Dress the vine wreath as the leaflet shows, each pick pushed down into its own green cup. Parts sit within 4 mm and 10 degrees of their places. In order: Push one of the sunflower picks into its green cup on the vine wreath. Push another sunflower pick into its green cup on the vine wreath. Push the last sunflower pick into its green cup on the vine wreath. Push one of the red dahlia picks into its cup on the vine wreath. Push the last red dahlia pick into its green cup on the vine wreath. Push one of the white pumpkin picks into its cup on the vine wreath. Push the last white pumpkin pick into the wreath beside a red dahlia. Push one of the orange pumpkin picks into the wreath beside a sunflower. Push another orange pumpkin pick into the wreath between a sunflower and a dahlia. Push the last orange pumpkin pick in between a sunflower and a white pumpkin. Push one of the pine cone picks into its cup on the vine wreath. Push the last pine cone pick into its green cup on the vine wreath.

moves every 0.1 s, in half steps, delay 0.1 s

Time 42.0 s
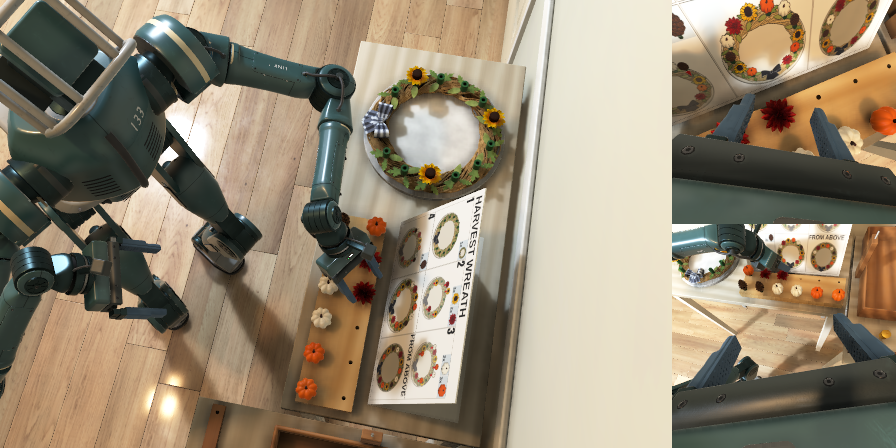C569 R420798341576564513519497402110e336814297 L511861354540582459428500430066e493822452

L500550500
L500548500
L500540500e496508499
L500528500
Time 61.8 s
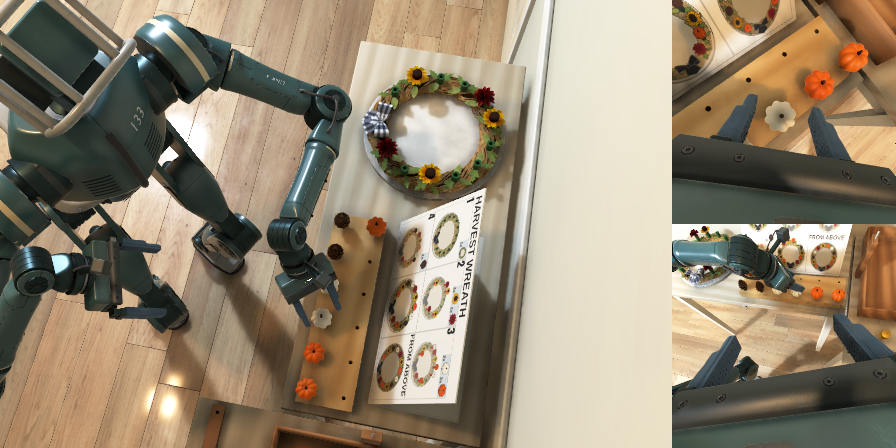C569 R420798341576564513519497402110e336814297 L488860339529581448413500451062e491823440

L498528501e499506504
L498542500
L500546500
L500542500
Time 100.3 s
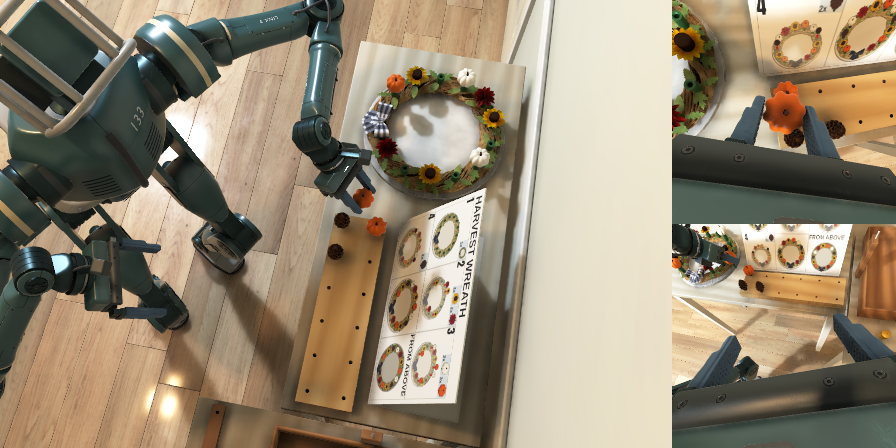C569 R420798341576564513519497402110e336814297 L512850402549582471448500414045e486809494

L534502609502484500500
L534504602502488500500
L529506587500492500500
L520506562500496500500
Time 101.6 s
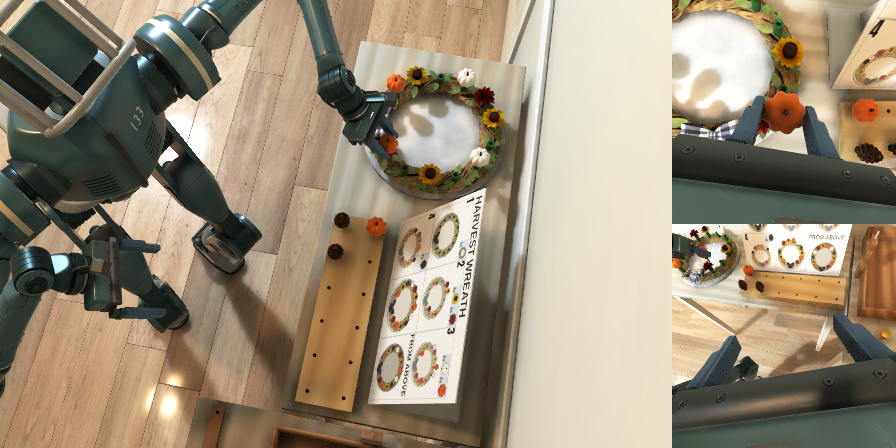C569 R420798341576564513519497402110e336814297 L526852432552583478461501408045e472790513

L541524481
L523534489
L509534496
L502526500
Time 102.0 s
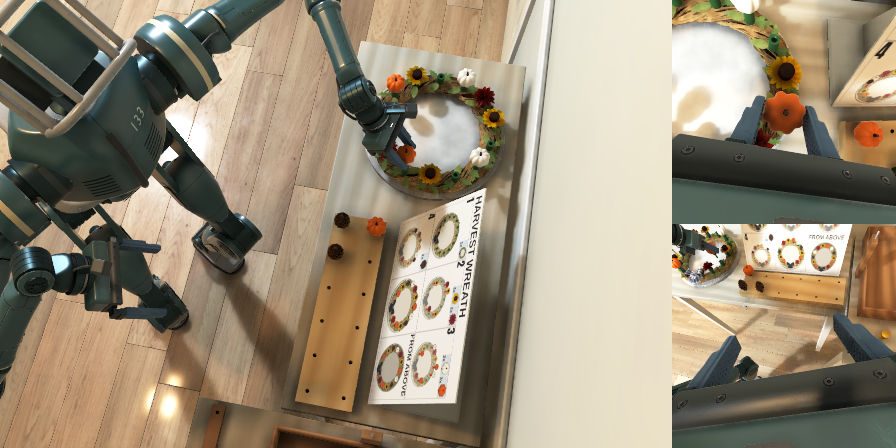C569 R420798341576564513519497402110e336814297 L535857428551583477461499408045e477797509

L500524500
L500526500
L500526500
L500524500
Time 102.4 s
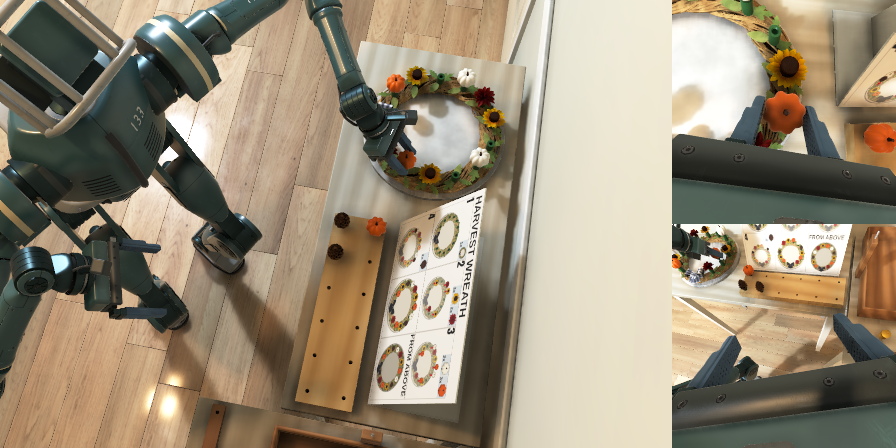C569 R420798341576564513519497402110e336814297 L535863428551583477461499408045e478799508

L500516500
hold
hold
hold
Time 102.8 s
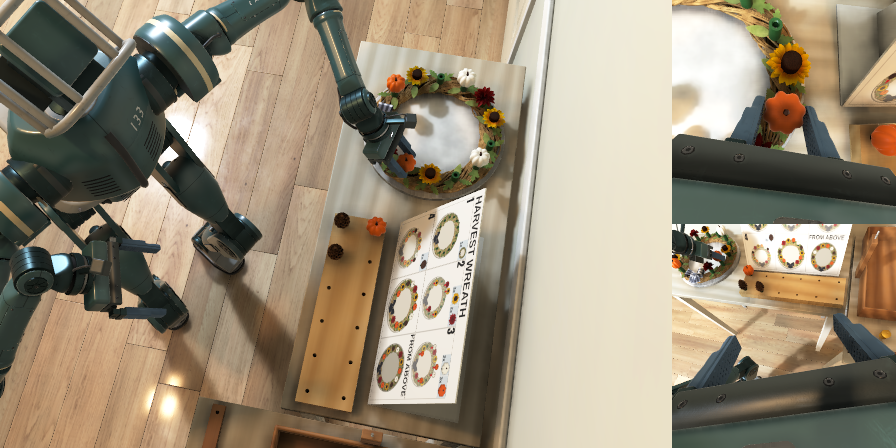C569 R419798341576564513519497402110e336814297 L536866428552582477461499408045e478800507

L500504500500500502511
hold
hold
hold
hold
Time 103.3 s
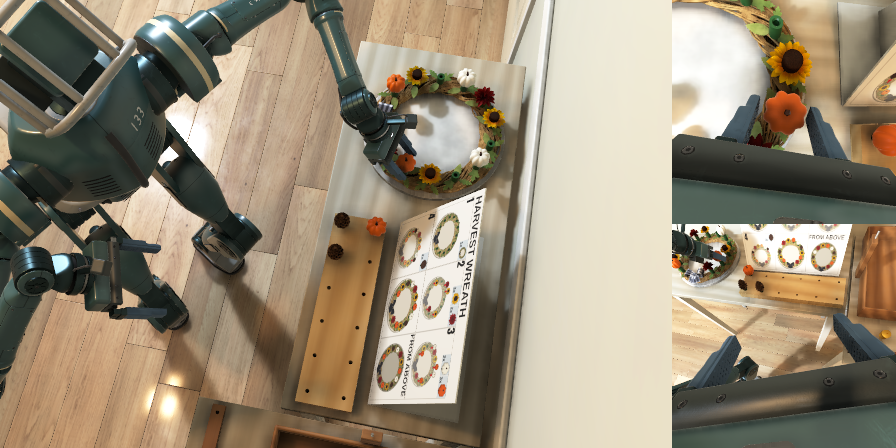C569 R420798341576564513519497402110e336814297 L536867428551583477461499408056e478800507

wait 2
L495482503
L489462502500500500504
L480444489500502500500
L474442469502504500500
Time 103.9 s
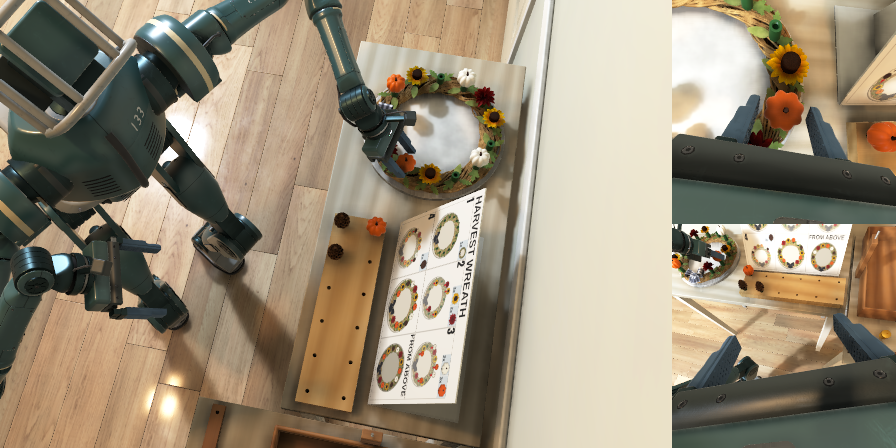C569 R420798341576564513519497402110e336814297 L535863428551583477461499408058e477798508

L474466443502506499500
L474494418500508498500e536546453
L472508409500510500500e538552441
L469512411500510500500e535550436
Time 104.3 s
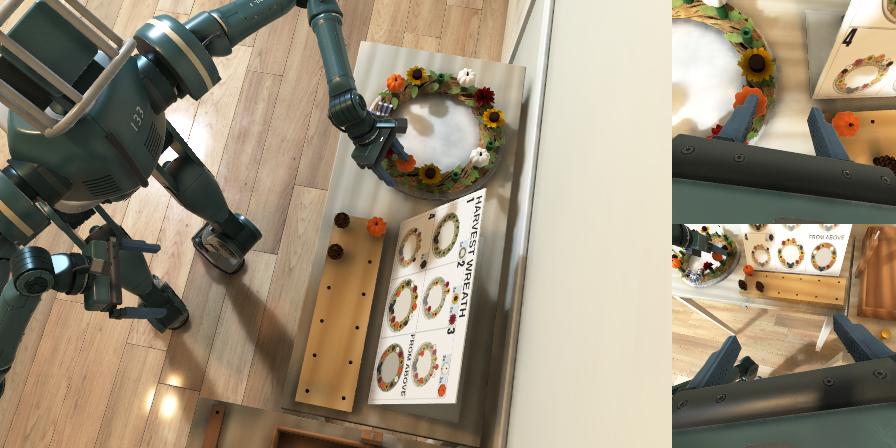C569 R420798341576564513519497402110e336814297 L529855417551583475457500410060e481803503

L467518414500510498500e531544435
L465518420500510498500e525542436
L471516438
L479514456
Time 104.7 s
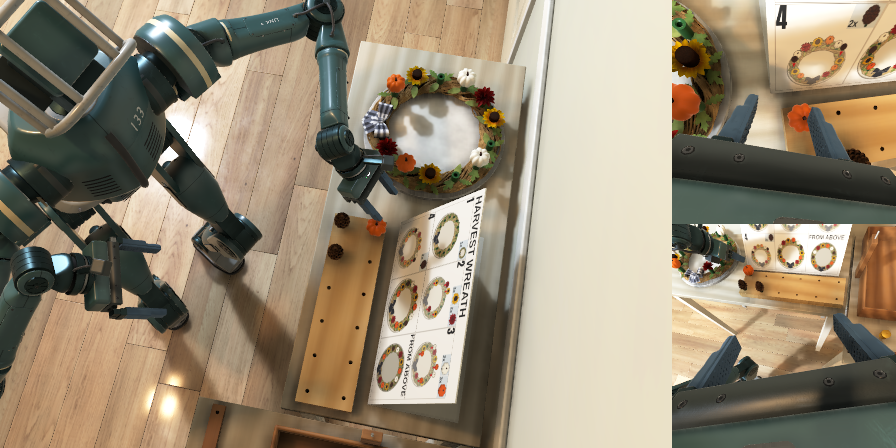C569 R420798341576564513519497402110e336814297 L521858398549582472450501414060e488813489

L489508477
hold
L500500500
hold
L500504500500502500496
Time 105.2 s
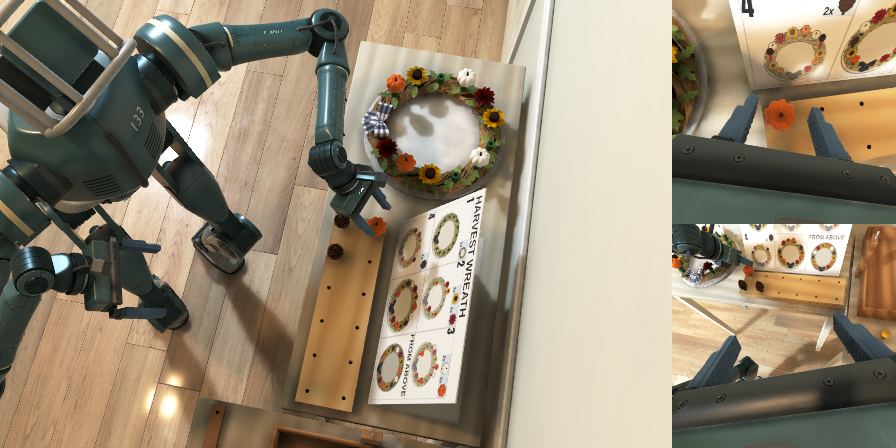C569 R420798341576564513519497402110e336814297 L519860392549582472449501414060e489817483

L500520500
L500536500
L500546500
L500548500
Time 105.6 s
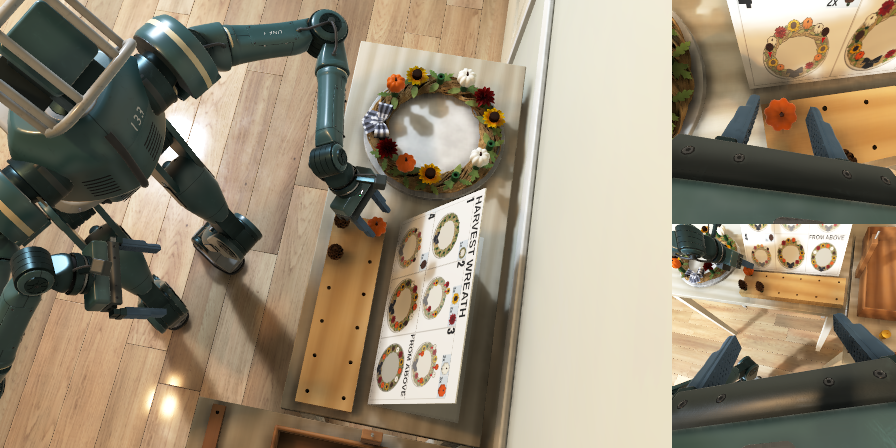C569 R420798341576564513519497402110e336814297 L519864392549582471449501414056e489818483

L500538500
L500526500
L500514500
hold
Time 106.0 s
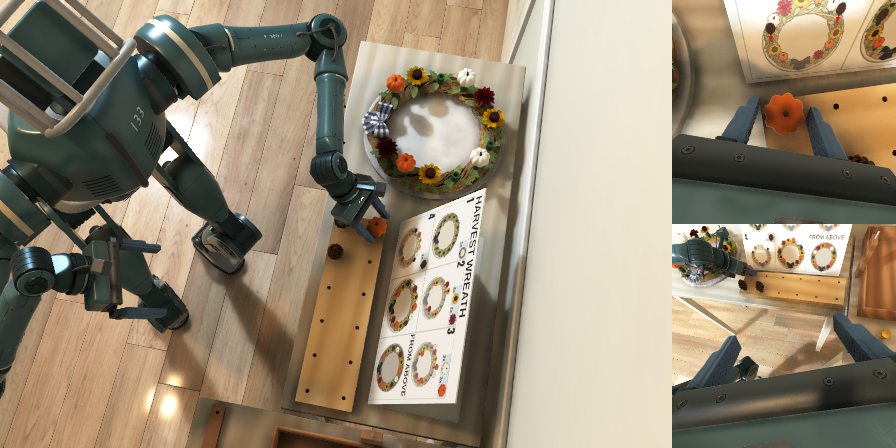C569 R420798341576564513519497402110e336814297 L519872392549582471449501414056e488821483

hold
L500498500500500500493
hold
L500500500500500500493
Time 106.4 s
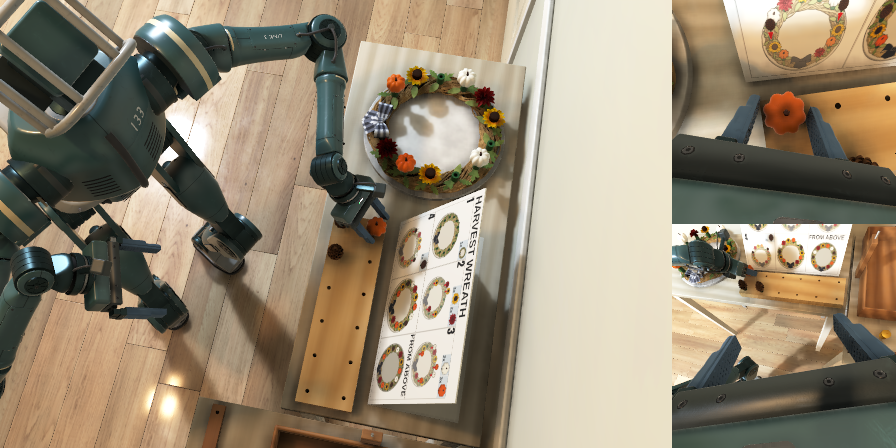C569 R420798341576564513519497402110e336814297 L519873392549582471449501414052e488821483

L500500500500500500493
L500500500500500500493
hold
L500500500500500500493
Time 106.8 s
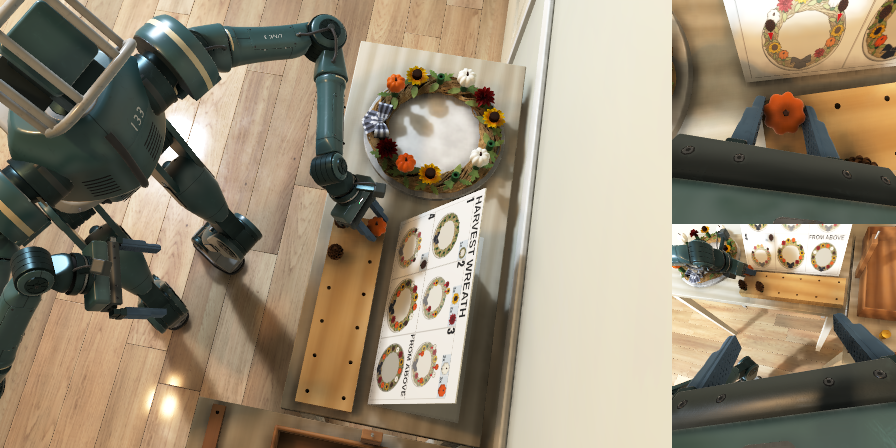C569 R420798341576564513519497402110e336814297 L519873392549582471449501414044e488821483

L500500500500500500504
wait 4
L500476500
L502448500
L507420506
L514406511500498500500
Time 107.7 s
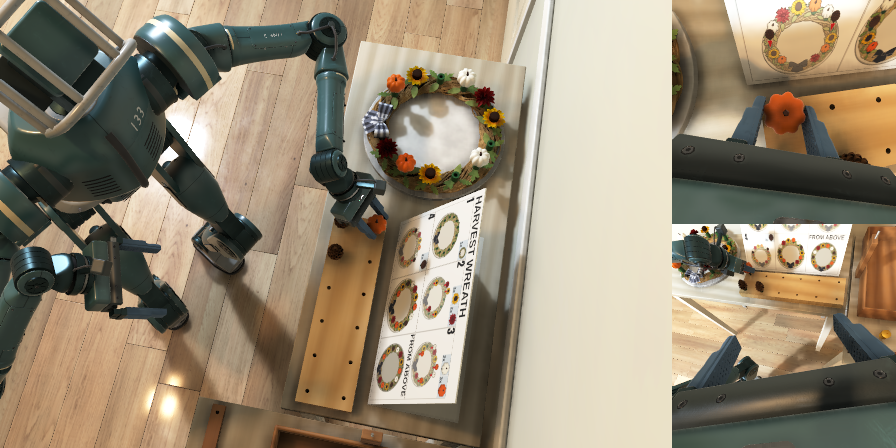C569 R420798341576564513519497402110e336814297 L519868392549582471449501414044e488819483

L526422520500488500500
L542450532500476500500
L554474543500468500500
L560486551500466500500e500484510
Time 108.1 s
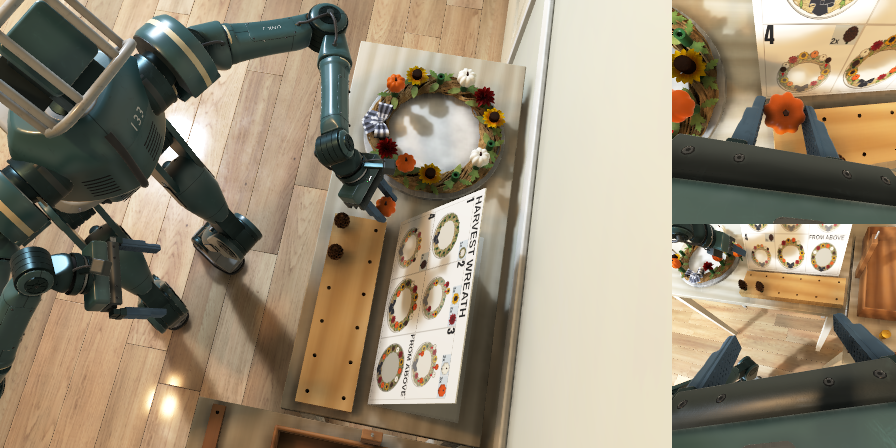C569 R420798341576564513519497402110e336814297 L524851396551582476457500410044e490814485

L565492556500464500500e500484510
L565494556500464500500
L563496554500464500500
L560496551500464498500
